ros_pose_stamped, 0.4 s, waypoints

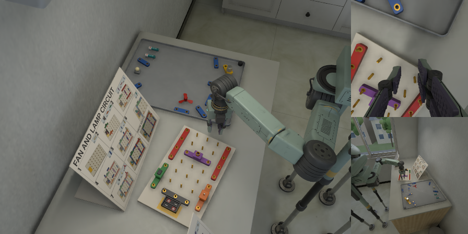R 587 156 81, 0 0 -100, -94 -34 0, 28. Base. Camera 554 939 1227, 14 -56 -82, -96 -28 3
pose: {position: {x: 0.5870, y: 0.1557, z: 0.0814}, orientation: {x: -0.818, y: 0.576, z: 0.002, w: 0.000}}
gripper: {position: 0.0284}
base: {forward: 0.0000, left: 0.0000, turn_left: 0.000}

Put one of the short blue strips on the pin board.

pose: {position: {x: 0.6683, y: 0.0390, z: 0.0602}, orientation: {x: -0.928, y: 0.372, z: 0.000, w: -0.001}}
